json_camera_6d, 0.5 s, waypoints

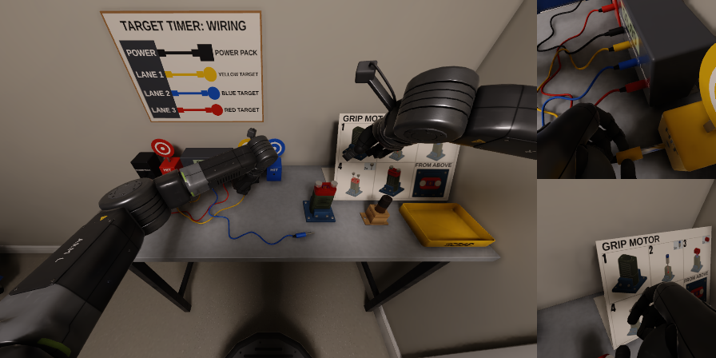R 205 -65 445, -33 43 84, 70 -48 53, 15, tips 17 26 106, 17 68 108, 7 43 74, -10 41 66, -21 39 59. L -71 22 678, 25 38 89, 94 -31 -14, 2, tips 17 -34 106, 19 -57 108, 7 -45 64, -10 -43 57, -22 -42 51. Base. Head 0 38. Camera 503, 0 -74 -67
{"right": {"position": [0.205, -0.065, 0.445], "rotation": [-0.626, -0.766, 0.145, 0.705, -0.476, 0.526], "gripper": 0.015, "thumb": [0.017, 0.026, 0.106], "index": [0.017, 0.068, 0.108], "middle": [0.007, 0.043, 0.074], "ring": [-0.010, 0.041, 0.066], "little": [-0.021, 0.039, 0.059]}, "left": {"position": [-0.071, 0.022, 0.678], "rotation": [-0.222, -0.872, 0.437, 0.942, -0.308, -0.136], "gripper": 0.002, "thumb": [0.017, -0.034, 0.106], "index": [0.019, -0.057, 0.108], "middle": [0.007, -0.045, 0.064], "ring": [-0.010, -0.043, 0.057], "little": [-0.022, -0.042, 0.051]}, "base": [0.000, 0.000, 0.000], "head": [0.000, 0.664]}

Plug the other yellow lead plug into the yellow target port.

{"right": {"position": [0.204, -0.066, 0.445], "rotation": [-0.626, -0.766, 0.145, 0.705, -0.476, 0.526], "gripper": 0.015, "thumb": [0.017, 0.026, 0.106], "index": [0.017, 0.069, 0.108], "middle": [0.007, 0.043, 0.074], "ring": [-0.010, 0.041, 0.066], "little": [-0.021, 0.039, 0.059]}, "left": {"position": [-0.069, 0.013, 0.689], "rotation": [-0.228, -0.870, 0.438, 0.941, -0.312, -0.131], "gripper": 0.000, "thumb": [0.018, -0.037, 0.105], "index": [0.019, -0.054, 0.106], "middle": [0.007, -0.045, 0.064], "ring": [-0.010, -0.043, 0.057], "little": [-0.021, -0.042, 0.051]}, "base": [0.000, 0.000, 0.000], "head": [0.001, 0.663]}
